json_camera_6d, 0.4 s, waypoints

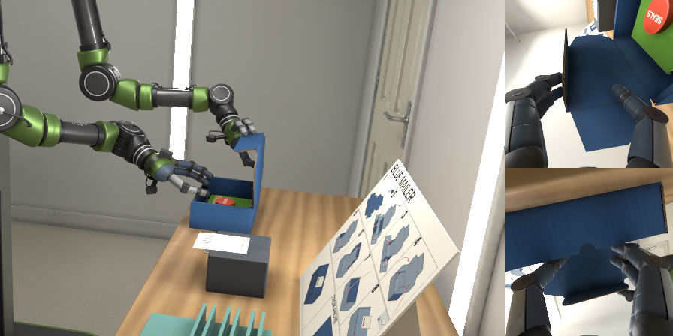R -120 42 1389, 90 39 18, -1 -41 91, 63, tips 0 -41 146, 12 40 147, -12 39 147. L -5 -51 1439, 34 36 -87, 12 90 42, 70, tips 0 44 146, 12 -43 146, -12 -43 147. Base. Camera 503, 9 -96 -27
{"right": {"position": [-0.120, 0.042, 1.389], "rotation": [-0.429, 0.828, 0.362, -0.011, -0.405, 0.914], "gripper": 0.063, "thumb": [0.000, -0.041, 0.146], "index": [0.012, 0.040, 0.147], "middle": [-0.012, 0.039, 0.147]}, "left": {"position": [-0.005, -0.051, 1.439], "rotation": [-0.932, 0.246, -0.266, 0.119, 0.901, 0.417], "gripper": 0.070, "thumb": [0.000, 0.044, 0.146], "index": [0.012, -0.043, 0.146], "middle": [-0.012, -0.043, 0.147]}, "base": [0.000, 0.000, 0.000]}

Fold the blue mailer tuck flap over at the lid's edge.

{"right": {"position": [-0.122, 0.047, 1.389], "rotation": [-0.435, 0.830, 0.349, -0.013, -0.394, 0.919], "gripper": 0.063, "thumb": [0.000, -0.041, 0.145], "index": [0.012, 0.040, 0.147], "middle": [-0.012, 0.039, 0.147]}, "left": {"position": [-0.012, -0.031, 1.437], "rotation": [-0.874, -0.214, -0.436, -0.341, 0.909, 0.239], "gripper": 0.053, "thumb": [0.000, 0.042, 0.146], "index": [0.012, -0.033, 0.146], "middle": [-0.012, -0.037, 0.146]}, "base": [0.000, 0.000, 0.000]}
